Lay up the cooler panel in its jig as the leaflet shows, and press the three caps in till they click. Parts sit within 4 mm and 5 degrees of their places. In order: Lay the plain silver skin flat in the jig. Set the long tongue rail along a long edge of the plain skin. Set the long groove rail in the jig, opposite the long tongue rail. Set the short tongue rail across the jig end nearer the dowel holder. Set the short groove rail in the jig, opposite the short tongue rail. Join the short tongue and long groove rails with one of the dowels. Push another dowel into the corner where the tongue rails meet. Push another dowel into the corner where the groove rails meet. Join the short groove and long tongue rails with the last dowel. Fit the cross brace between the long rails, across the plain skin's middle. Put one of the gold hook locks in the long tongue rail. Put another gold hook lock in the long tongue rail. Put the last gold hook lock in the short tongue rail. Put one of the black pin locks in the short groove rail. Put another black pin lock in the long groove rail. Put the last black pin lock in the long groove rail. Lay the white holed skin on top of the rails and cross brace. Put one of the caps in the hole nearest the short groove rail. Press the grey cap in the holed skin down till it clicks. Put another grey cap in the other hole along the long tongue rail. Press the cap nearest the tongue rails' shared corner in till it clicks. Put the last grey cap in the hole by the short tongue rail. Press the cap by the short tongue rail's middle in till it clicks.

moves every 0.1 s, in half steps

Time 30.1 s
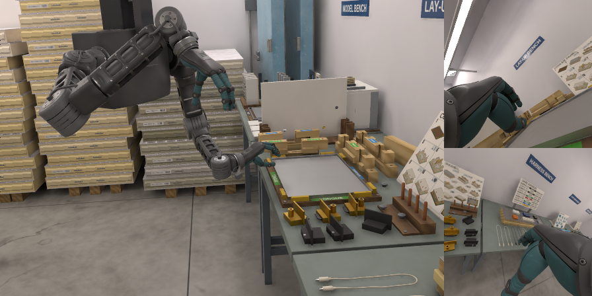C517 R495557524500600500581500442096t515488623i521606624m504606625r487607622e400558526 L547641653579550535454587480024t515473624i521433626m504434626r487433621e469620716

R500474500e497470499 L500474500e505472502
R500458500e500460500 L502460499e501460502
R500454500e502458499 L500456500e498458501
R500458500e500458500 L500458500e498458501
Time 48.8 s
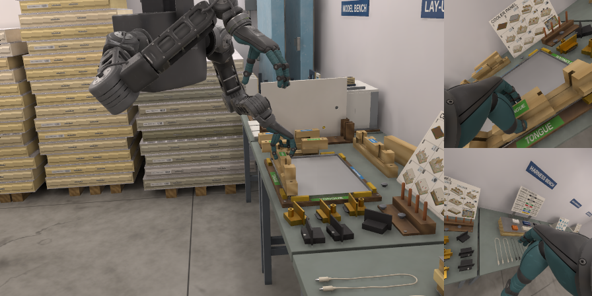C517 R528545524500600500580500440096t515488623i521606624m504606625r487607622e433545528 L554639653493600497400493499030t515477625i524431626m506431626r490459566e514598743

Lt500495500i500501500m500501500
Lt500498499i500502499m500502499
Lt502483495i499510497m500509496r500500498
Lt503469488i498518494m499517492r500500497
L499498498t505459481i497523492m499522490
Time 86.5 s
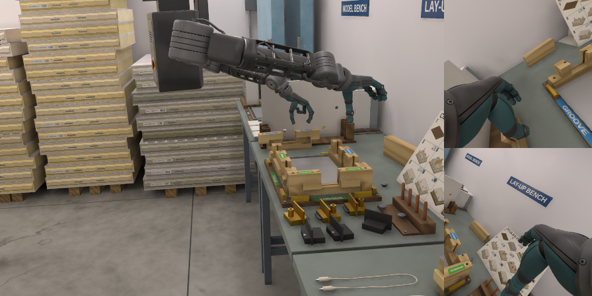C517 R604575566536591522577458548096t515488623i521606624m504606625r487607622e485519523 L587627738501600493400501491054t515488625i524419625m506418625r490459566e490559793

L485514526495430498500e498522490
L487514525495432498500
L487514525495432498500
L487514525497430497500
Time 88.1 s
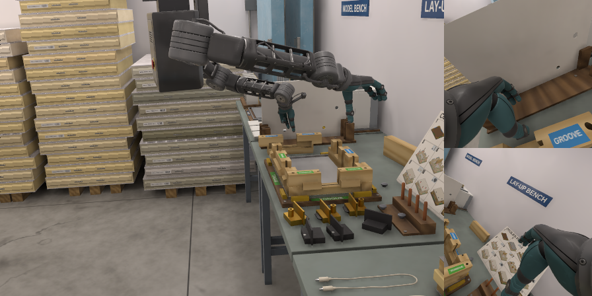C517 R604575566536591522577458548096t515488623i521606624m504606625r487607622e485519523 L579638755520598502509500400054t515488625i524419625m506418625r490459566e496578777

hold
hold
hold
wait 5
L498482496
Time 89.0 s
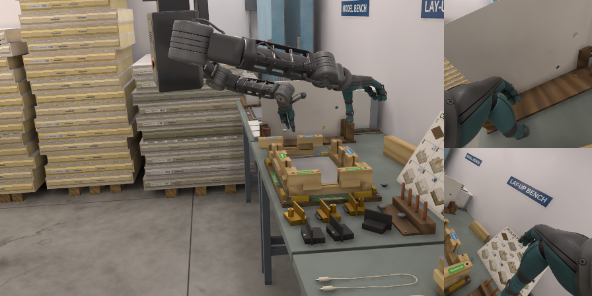C517 R604575566536591522577458548096t515488623i521606624m504606625r487607622e485519523 L579638755520598502509500400054t515488625i524419625m506418625r490459566e496578777

L498464486500502504500
L495468454499508513500
L492484418498514521500
L490500402498516525500e543508453
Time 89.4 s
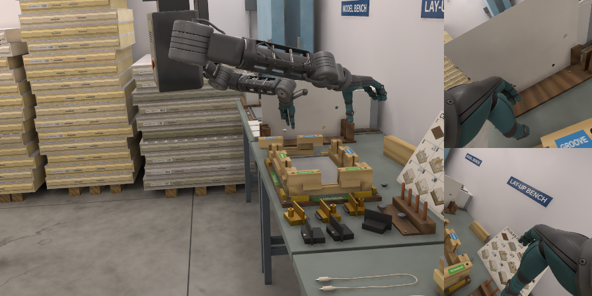C517 R604575566536591522577458548096t515488623i521606624m504606625r487607622e485519523 L577633745512599500503500400054t515488625i524419625m506418625r490459566e500578774

L489510411500516524500e542506451
L493520444500510515500
L497526477501504506500
L498522495499502503500
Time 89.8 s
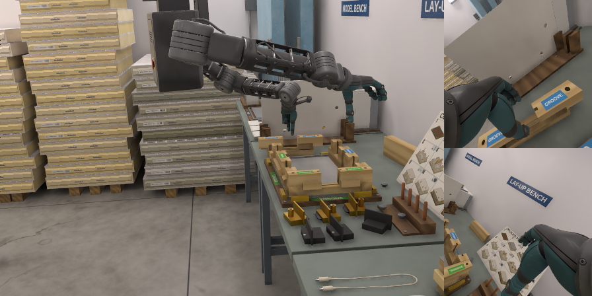C517 R604575566536591522577458548096t515488623i521606624m504606625r487607622e485519523 L575636732500600500495500400054t515488625i524419625m506418625r490459566e505580766

L500514500
L502508499
hold
L500502500
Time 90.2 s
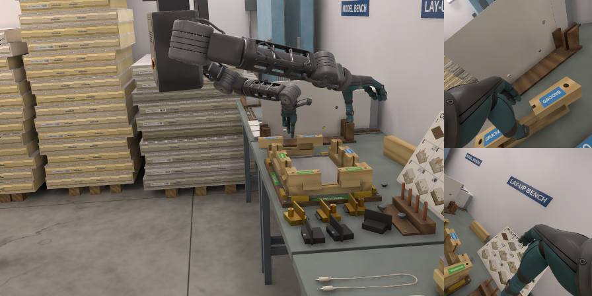C517 R604575566536591522577458548096t515488623i521606624m504606625r487607622e485519523 L575639732500600499495499400054t515488625i524419625m506418625r490459566e505580765

hold
hold
hold
L500516500502500499500
L500534500
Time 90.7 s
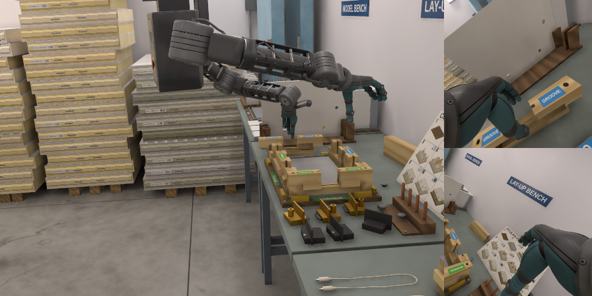C517 R604575566536591522577458548096t515488623i521606624m504606625r487607622e485519523 L575641732500600500495500400054t515488625i524419625m506418625r490459566e505581765

L499548498
L501552497500502500500
L500554500
L500554500
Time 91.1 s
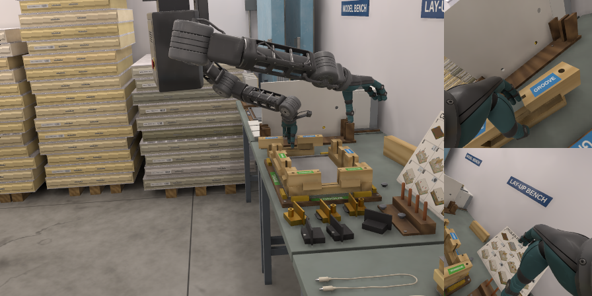C517 R604575566536591522577458548096t515488623i521606624m504606625r487607622e485519523 L575651732500600500494500400054t515488625i524419625m506418625r490459566e504584761

L500542500e501506488
L500528500t500495500i500505500m500505500e504502494
L501516502t501489499m500505499
L500510500t500496500m500504500
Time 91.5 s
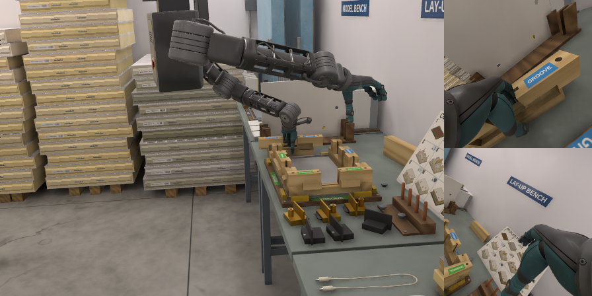C517 R604575566536591522577458548096t515488623i521606624m504606625r487607622e485519523 L575658732500600500494500400046t515483624i524422625m506422625r490459566e504585760

Lt501488498i500507499m500507499r500500499
L500502500t499503500i501500500m500500501r500500501
Lt499497500i500501500m500505500
Lt500496500i500503500m500503500
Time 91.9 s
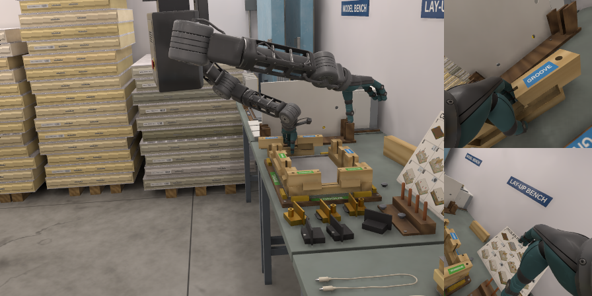C517 R604575566536591522577458548096t515488623i521606624m504606625r487607622e485519523 L575659732500600500494500400039t515480624i524425625m506425625r490459566e504585759

Lt502477495i499512498m499511497r500500497
Lt504464486i498519495m499517493
Lt504461483i498520494m499519492
Lt504461483i497522494m499522492r500500497
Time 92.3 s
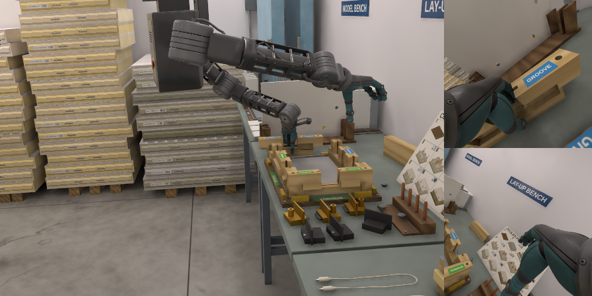C517 R604575566536591522577458548096t515488623i521606624m504606625r487607622e485519523 L575659732500600500494500400032t515475624i524428625m506428625r490459563e504585759

hold
Lr500500497
Lr500500497
L500498500
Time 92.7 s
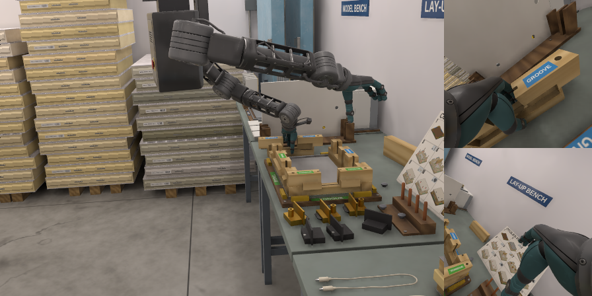C517 R604575566536591522577458548096t515488623i521606624m504606625r487607622e485519523 L575659732500600500494500400031t515475624i523428625m505428625r490459559e504585759

L500488500r500499497
L500476500
L503462501
L501450502t504461482r500499499
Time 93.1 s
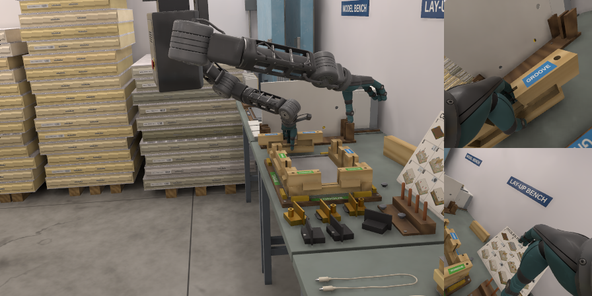C517 R603575566536591522577458548096t515488623i521606624m504606625r487607622e485519523 L575653732500600500494500400031t515475624i523428625m505428625r490458557e504584761

L500438500
L502430499500504500500
L503426497500514500500e507474525
L501426493501524502500e507470532
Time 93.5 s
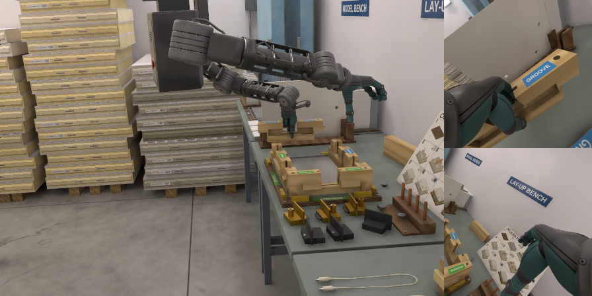C517 R603575566536591522577458548096t515488623i521606624m504606625r487607622e485519523 L576638732500600500487500401031t515475624i523428625m505428625r490458556e504580766

L503434488501540502500e503468536
L505444482500552500500e497468538
L507458482500560500500e491470539
L507474482498562501500e488472538
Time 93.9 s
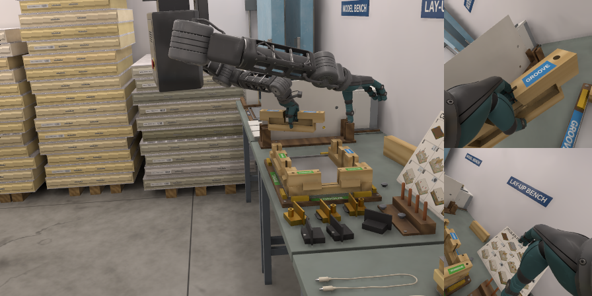C517 R604575566536591522577458548096t515488623i521606624m504606625r487607622e485519523 L577627728500600500449500414031t515475624i523428625m505428625r490458556e504574774

L505486481498562501500e486474537
L505492481500562500500e484476533
L506496480500562500500e483476531
L507498482500562500500e483476531
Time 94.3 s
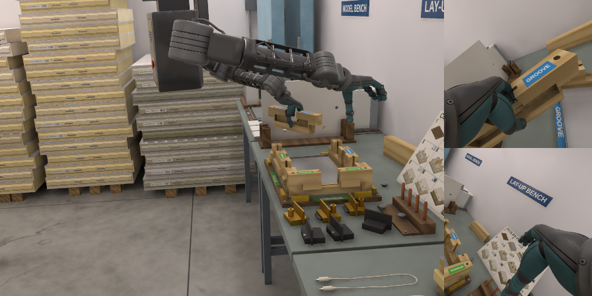C517 R603575566536591522577458548096t515488623i521606624m504606625r487607622e485519523 L578626723500600500416500447031t515475624i523428625m505428625r490458556e501568781

L507498482500562500500e482476530
L507498482498562501500t503461483i499522493r500499499e483476527
L506498480498560501500e486476524
L505498482500560500500e490476522
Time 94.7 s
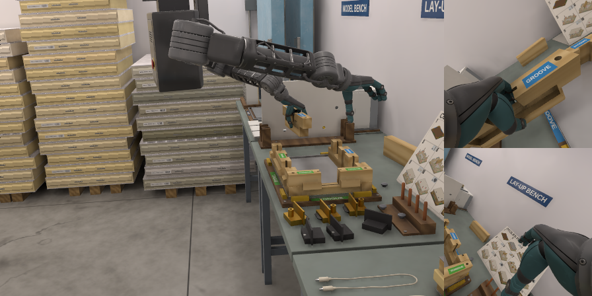C517 R603575566536591522577458548096t515488623i521606624m504606625r487607622e485519523 L579626719499600500400499490031t514475624i524428625m505428625r490457555e498563787

L507498482499562498500e493474518
L507498482497562499500
L507498482498562501500
L506498480500562500500
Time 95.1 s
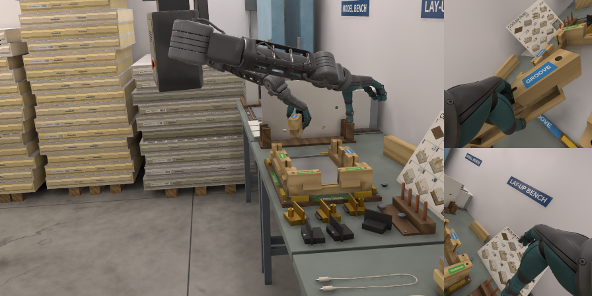C517 R603575566536591522577458548096t515488623i521606624m504606625r487607622e485519523 L580626715499600500405500531031t514475624i524428625m505428625r490457555e497558790

L506498480500562500500
L507496482498562501500
L509496481498562501500
L509498481500562500500
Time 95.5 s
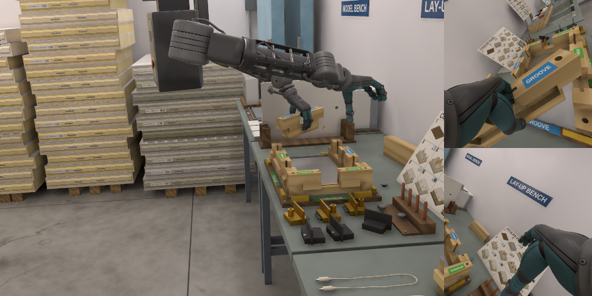C517 R603575566536591522577458548096t515488623i521606624m504606625r487607622e485518523 L581626711499600500433500575031t514475624i524428625m505428625r490457555e502553789

L506498480500562500500
L505498481500562500500
L504502479500564500500
L504510479500562500500
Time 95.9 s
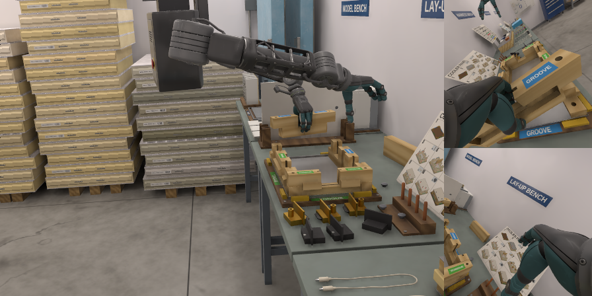C517 R603575566536591522577458548096t515488623i521606624m504606625r487607622e485518523 L582627706499600500475500597031t514475624i524428625m505428625r490457555e509554783

L505526482499550498500
L504542489500536500500e524522461
L500542496500518500500e517516473
L502530499500506500500
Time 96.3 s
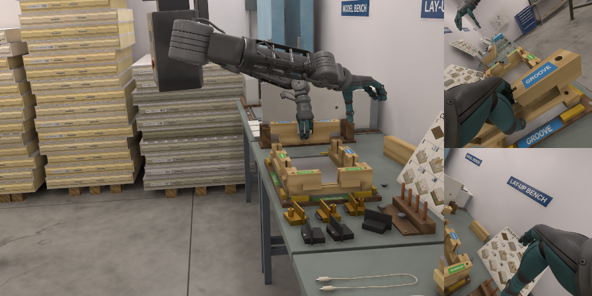C517 R604575566536591522577458548096t515488623i521606624m504606625r487607622e485518523 L583635704499600499497501600031t513475624i524428625m505428626r490457555e514559775

L501520502
L500512500
L502504499
hold
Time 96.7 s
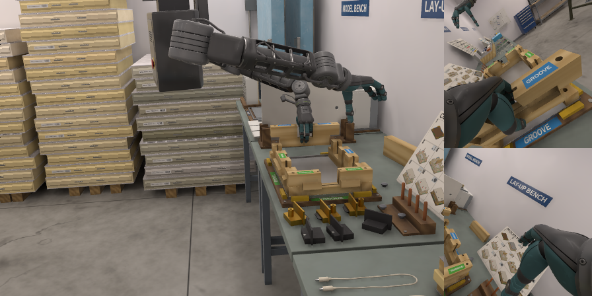C517 R603575566536591522577458548096t515488623i521606624m504606625r487607622e485518523 L583638704499600499497501600031t513475624i524428625m505428626r490457555e514561773

L501500502
L500500500
Lt506461483i497522493m500522491
hold
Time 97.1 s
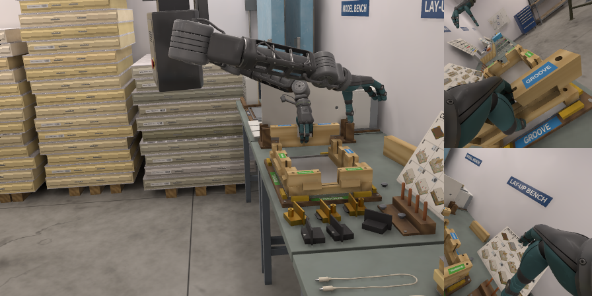C517 R603575566536591522577458548096t515488623i521606624m504606625r487607622e485518523 L583638704499600499497501600031t514475624i524428625m506428625r490457555e514561773

hold
L500506496499498494500
L500514491500496489500
L499518492499496492500
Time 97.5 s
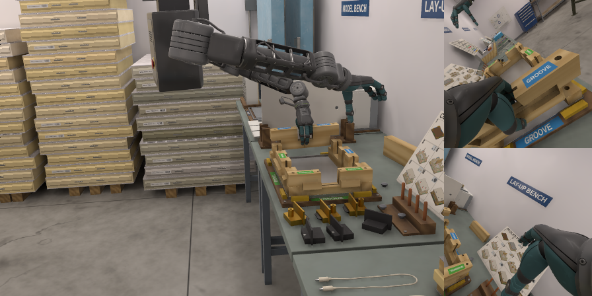C517 R603575566536591522577458548096t515488623i521606624m504606625r487607622e485518523 L583640703504600499495501600031t515475624i523428625m506428625r490457555e513562774

L500516496
L499510498
L497506499
L497508499499500503500
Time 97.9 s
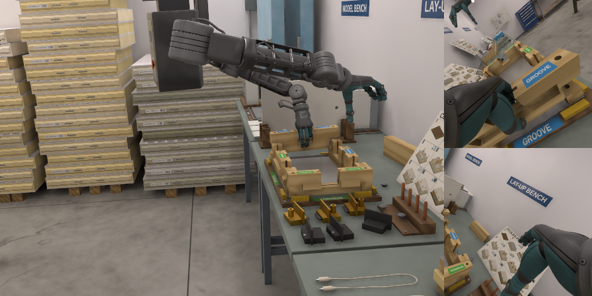C517 R603575566536591522577458548096t515488623i521606624m504606625r487607622e485518523 L583643703504600499494502600031t515475624i523428625m506428625r490457555e513563773

L500514500500500504500
L504522498500500504500
L504528498
L501524497
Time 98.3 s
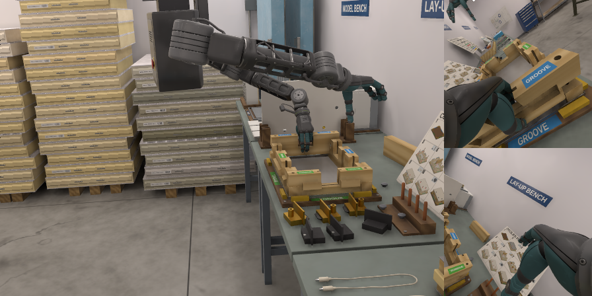C517 R603575566536591522577458548096t515488623i521606624m504606625r487607622e485518523 L583648702501600498494502600031t515475624i523428625m506428625r490457555e514566770

L501518497
L501516497
L501516497
L500516500
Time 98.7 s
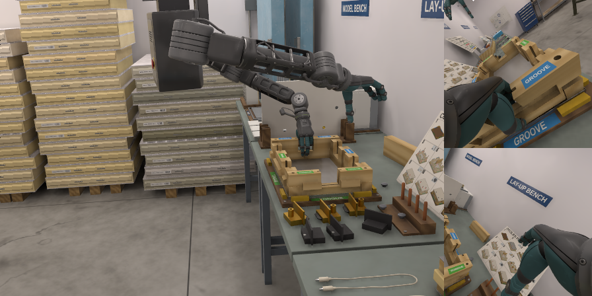C517 R603575566536591522577458548096t515488623i521606624m504606625r487607622e485518523 L583652702501600498495502600031t514475624i523428625m506428625r490457555e514568768

L500516500t503469489i498517496m500516494
Lt501489497i499506499m500506498
Lt500501500i500499500m500499500
Lt500503500i500497500m500497500
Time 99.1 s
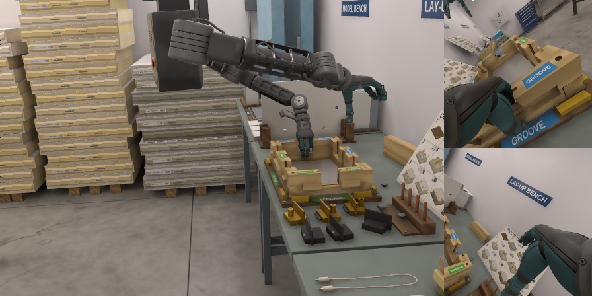C517 R603575566536591522577458548096t515488623i521606624m504606625r487607622e485518523 L583654702502600498494502600035t514477624i523427625m506427626r490457555e514569767

Lt500504500i500495500m500495500
Lt501513500i500488500m500489500r500502504
Lt501511500i500492500m500493500r500503506
Lt501506500i500498500m500498500r500503507
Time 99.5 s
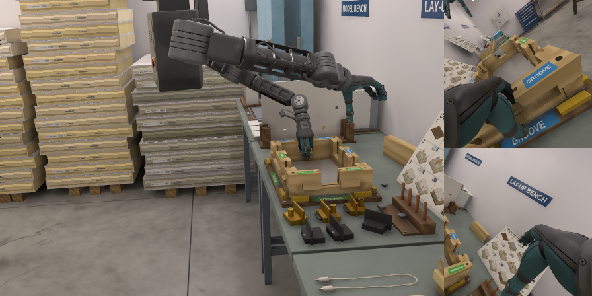C517 R604575566536591522577458548096t515488623i521606624m504606625r487607622e485518523 L583653702502600498494502600056t515488624i523417625m506418626r490459560e514569767

Lr500501506
Lt500499500r500500504
Lt500499500r500500503
hold
hold
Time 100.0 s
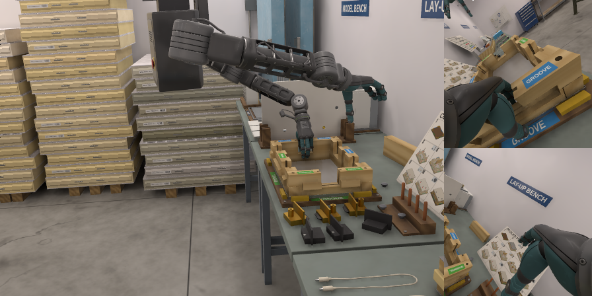C517 R604575566536591522577458548096t515488623i521606624m504606625r487607622e485518523 L583653702502600498494502600053t515487624i523420625m506419626r490460566e513569767

L500484500e504486509
L500462500
L501440502
L497426503
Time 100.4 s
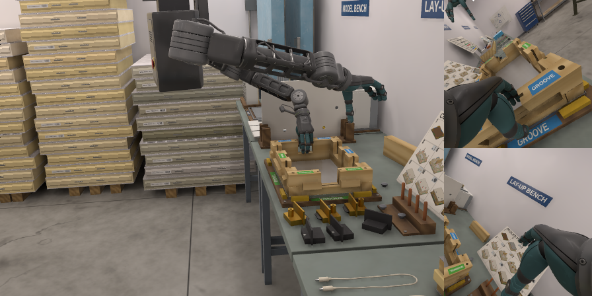C517 R604575566536591522577458548096t515488623i521606624m504606625r487607622e485519523 L583646702502600499494502600053t515487624i523420625m506419626r490460566e514565771

L489422520500492500500
L478426538501484502500e468456562
L464438557499478503500e453454571
L458446569498474501500
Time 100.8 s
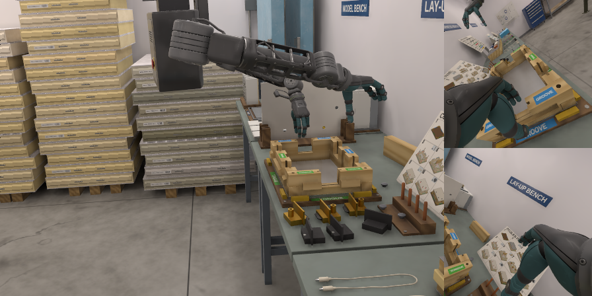C517 R604575566536591522577458548096t515488623i521606624m504606625r487607622e485519523 L578630709502600499484501599053t515487624i523420625m506419626r490460566e507556783

L453450573501474502500
L453450573501474502500
L455450572498472501500
L454450575499472503500
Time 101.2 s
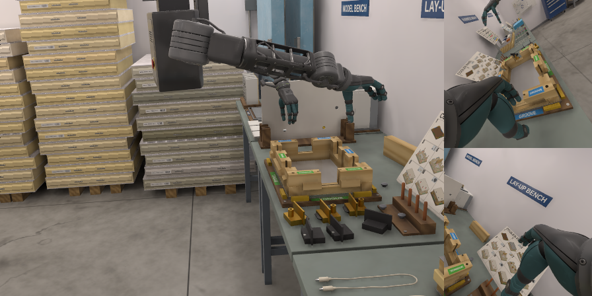C517 R604575566536591522577458548096t515488623i521606624m504606625r487607622e485519523 L568619725502600499464501593053t515487624i523420625m506419626r490460566e490548797

L454450575499472503500
L455450572501472502500
L453450573501472502500
L454450575500472500500
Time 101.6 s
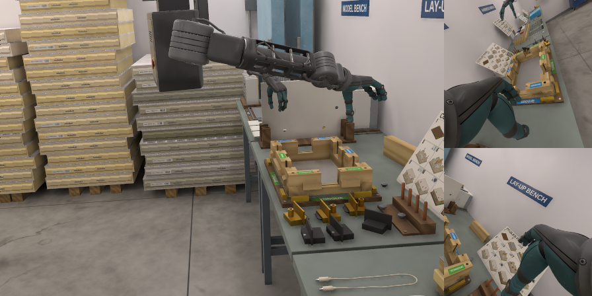C517 R604575566536591522577458548096t515488623i521606624m504606625r487607622e485519523 L560610739501600500447501585053t515487624i523420625m506419626r490460566e471539805

L454450575498472501500
L455450572499474503500
L456452570499474503500
L458456564501476502500
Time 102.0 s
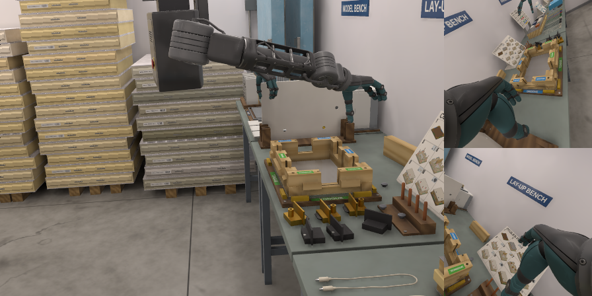C517 R604575566536591522577458548096t515488623i521606624m504606625r487607622e485519523 L549597757500600499429501570053t515487624i523420625m506419626r490460566e451530807

L468466551501480502500
L479476536501486502500
L490488517
hold
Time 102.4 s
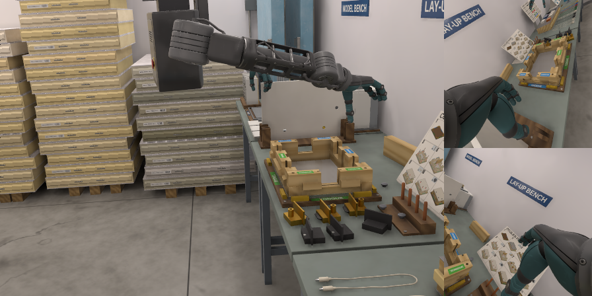C517 R603575566536591522577458548096t515488623i521606624m504606625r487607622e485519523 L543592766499600500422500562053t515487624i523420625m506419626r490460566e441526806

L500500500
L500500500
hold
Rr500499500
Ri501500500m501500500r500480501
Ri502500500r501448487
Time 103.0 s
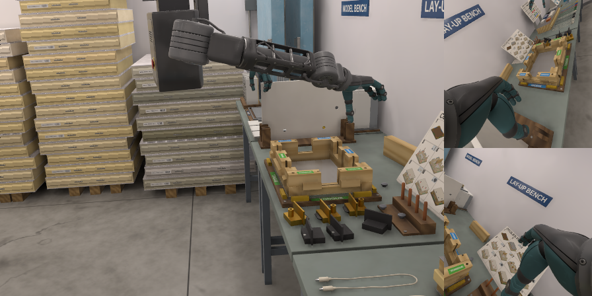C517 R604575566536591522577458548096t515488623i521606624m504606625r488601622e485518523 L543592766499600500422500562053t515487624i523420625m506419626r490460566e441526806

Ri502500500m502500500r502438457
Rr502459447
Rr502486461
Rr501498487
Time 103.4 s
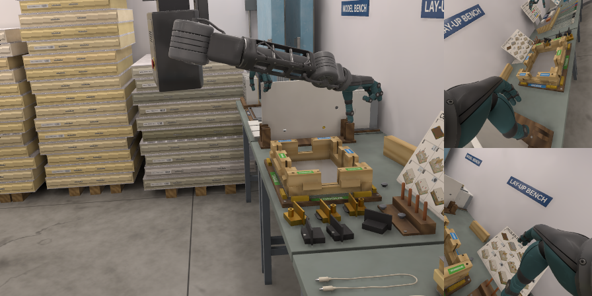C517 R604575566536591522577458548096t515488623i523606624m506606625r490540571e485518523 L543592766499600500422500562053t515487624i523420625m506419626r490460566e442526806

Rr500500495
R502502499t500505501i501492501m500494500
R510514498499504503500t500512501i501485501m500488500
R522530495499508507500t500513501i500486501m500488500
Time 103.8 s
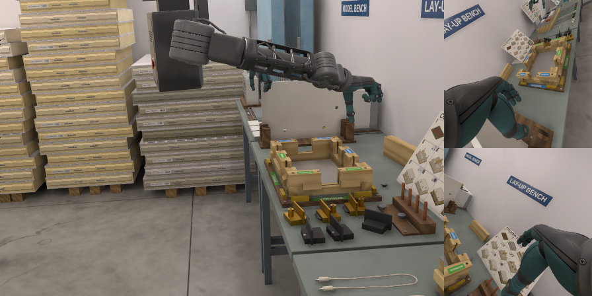C517 R604576566535591522578459547090t515493624i524597626m506600625r490540566e486518523 L543592766499600500422500562053t515487624i523420625m506419626r490460566e442526806

R538552492496514511500t500513500i500489500m500488500
R550568489495518513500t500512500i500489500m500488500
R555578487496520515500t500513500i500489500m500488500
R557580486496520517500t500513500i500489500m500488500
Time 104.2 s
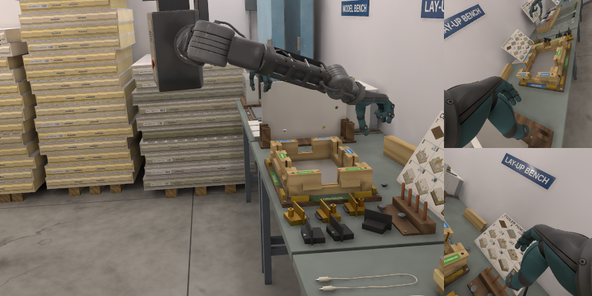C517 R614590563528595515587468538058t515510624i524582626m506585625r490540566e499521524 L543592766499600500422500562053t515487624i523420625m506419626r490460566e442526806

R557582486495520518500t500511500i500488500m500488500
R559582485494522516500t500510500i500489500m500488500
R561582484494522516500t500509500i500494500m500495500
R561582484494522516500t500502500i500497500m500495500
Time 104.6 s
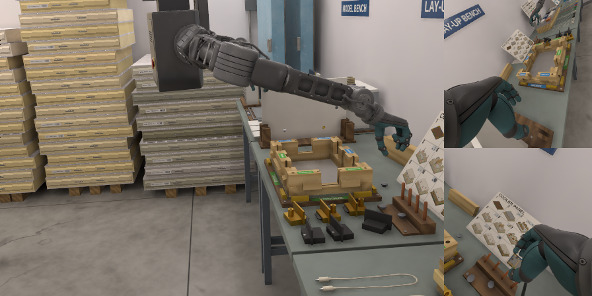C517 R625606560519598510594479527034t515521624i524569626m506572625r490540566e513536529 L543592766499600500422500562053t515487624i523420625m506419626r490460566e442526806

R562582486492522517500t500503500m500496500
R562580486492522517500t500502499i500497499m500498499
R559576485494520516500t501511497i499494498m500495498r500500498
R553570486495518513500t500503500i500498500m500498500r500500499e569546563
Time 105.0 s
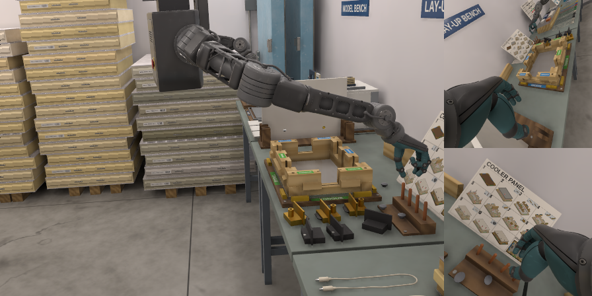C517 R639626557505600503599494510024t515528623i524565625m506567624r490540566e528551540 L543592766499600500422500562053t515487624i523420625m506419626r490460566e442526806

R535554491495512509500t500507499i500497500m500496500r500500498
R518532496t501510498i499495499m500494499r500500497
R505518498496502502500t500496501i500503500m500502500r500500501
R504510498m500504501
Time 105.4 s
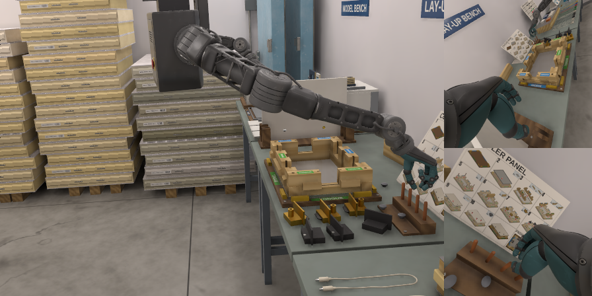C517 R643635555501600501600499504011t516536622i523562624m506562624r490540563e535555548 L543592766499600500422500562053t515487624i523420625m506419626r490460566e442526806

R504504500
R502502499
hold
hold
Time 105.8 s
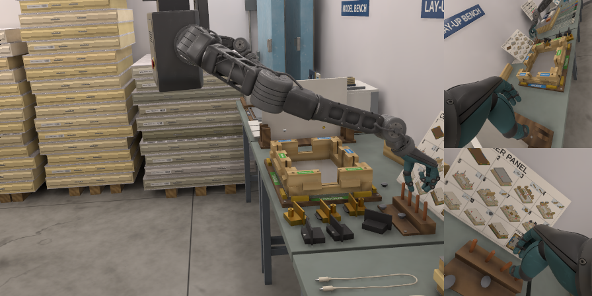C517 R644636555501600501600499504025t515526624i524567625m506567625r490540566e535556548 L543592766499600500422500562053t515487624i523420625m506419626r490460566e441526806

R500500500
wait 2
R500510500
R502522499503498501500
R501530502
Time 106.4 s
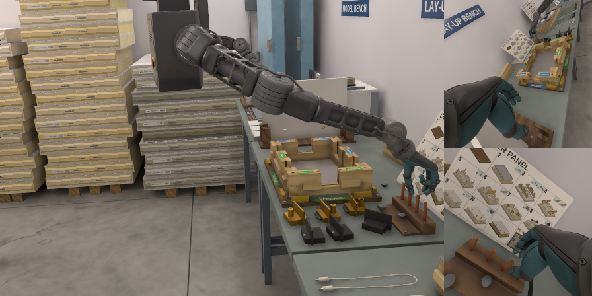C517 R644639555500600502600500505025t515526624i524567625m506567625r490540566e536557550 L543592766499600500422500562053t515487624i523420625m506419626r490460566e441526806

R501532502
R500526500
R500518500t500504500i500496500m500496500
R500510500
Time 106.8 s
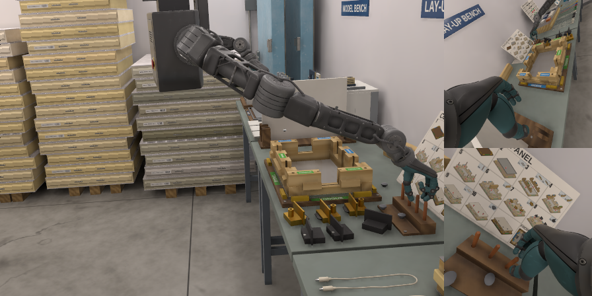C517 R644644555500600502600500505024t515527624i524566625m506566625r490540566e537560553 L543592766499600500422500562053t515487624i523420625m506419626r490460566e441526806

R500506500
Rt500505499m500498499
Rt499500500i500501500m501500500
Rt500503499i500499500m500498499r500500499
Rt500503500i500496500m500496500r501500500
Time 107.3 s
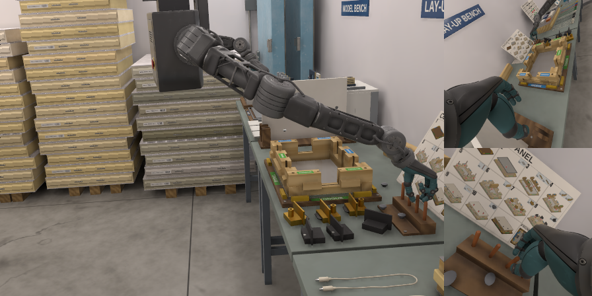C517 R644645555500600502600500505016t515532624i524564625m507563625r490540566e537560553 L543592766499600500422500562053t515487624i523420625m506419626r490460566e441526806

hold
Ri500496501m500496501r500500501
Rt500503500i500496500m500496500
Ri500495500m500496500
